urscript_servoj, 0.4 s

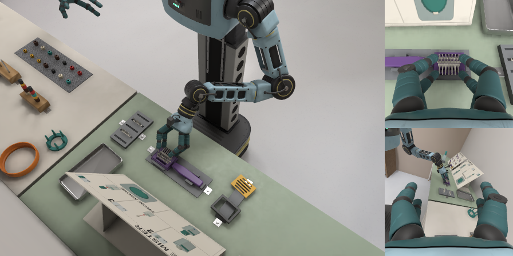R joints 34 117 -60 113 11 76 126, 340 -314 1146, 21 97 -15, 89 -12 43, 112, tips 19 -66 131, 19 66 131, -19 66 131, -19 -66 131. L joints -1 34 -23 126 3 -69 129, 495 206 908, 73 0 -68, 0 -100 0, 37, tips 19 26 131, 19 -27 131, -19 -28 131, -19 28 131. Torso joints 739. Base. Camera 891 668 1920, -42 -37 -83, -63 78 -3
servoj([0.5892, 2.0419, -1.0506, 1.9648, 0.1938, 1.3350, 2.2032]) # right
rq_move(0) # right
set_thumb([0.019, -0.066, 0.131]) # right
set_index([0.019, 0.066, 0.131]) # right
set_middle([-0.019, 0.066, 0.131]) # right
set_ring([-0.019, -0.066, 0.131]) # right
servoj([-0.0243, 0.5951, -0.4085, 2.1982, 0.0468, -1.2100, 2.2587]) # left
rq_move(171) # left
set_thumb([0.019, 0.026, 0.131]) # left
set_index([0.019, -0.027, 0.131]) # left
set_middle([-0.019, -0.028, 0.131]) # left
set_ring([-0.019, 0.028, 0.131]) # left
set_torso([0.739])
set_base([0.000, 0.000, 0.0000])

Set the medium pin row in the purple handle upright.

servoj([0.5888, 2.0406, -1.0495, 1.9640, 0.1934, 1.3344, 2.2041]) # right
servoj([0.1068, 0.5630, -0.4033, 2.1412, 0.2176, -1.3983, 2.1865]) # left
rq_move(170) # left
set_middle([-0.019, -0.016, 0.128]) # left
set_ring([-0.019, 0.015, 0.128]) # left
set_base([0.000, 0.000, -0.0002])
